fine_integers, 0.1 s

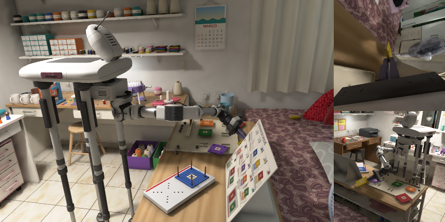R 939 78 88, 71 -51 -49, 40 -28 87, 6. Base. Camera 923 -1232 723, -30 89 -34, 95 30 -5
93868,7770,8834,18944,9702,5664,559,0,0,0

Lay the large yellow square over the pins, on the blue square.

92654,9179,9914,18786,9619,5735,0,4,-15,1
